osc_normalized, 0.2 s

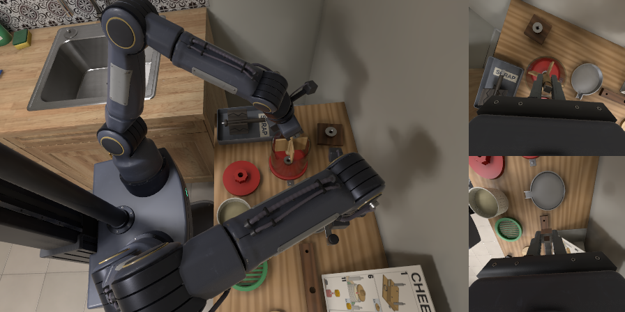R 539 -167 258, 0 0 -100, 99 -17 0, 21. L 549 96 217, 34 5 -94, 12 -99 -1, 16. Base. Camera 373 -289 886, -1 46 -89, 97 -20 -11

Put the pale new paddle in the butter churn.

[0.000, 0.000, 0.000, 0.000, 0.000, 0.000, 1.00, -0.004, 0.002, -0.182, 0.000, 0.000, 0.000, 1.00, 0.000, 0.000, 0.000]
